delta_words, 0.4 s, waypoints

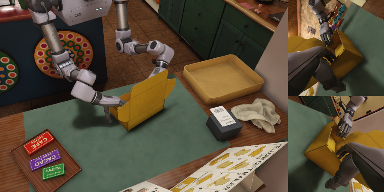R -80 835 668, 38 86 -33, 85 -19 49, 80, tips 15 -1 124, 25 94 125, 5 94 125, -15 94 122, -38 94 107. L 102 833 830, 18 89 -42, 69 19 70, 74, tips 15 -2 125, 24 -91 125, 5 -91 125, -15 -91 122, -37 -89 109. Base. Camera 888, 4 72 69, 100 -5 0

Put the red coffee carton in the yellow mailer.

R left 10 up 44 away 3 tipaway 2 ccw 9 tipleft 5 close 10t500505500i500495500m500495500r500495500l501497501 L right 1 up 53 away 4 tipaway 4 cw 6 close 12t500492500i499505500m500505500r500504500l501505500 B500500500
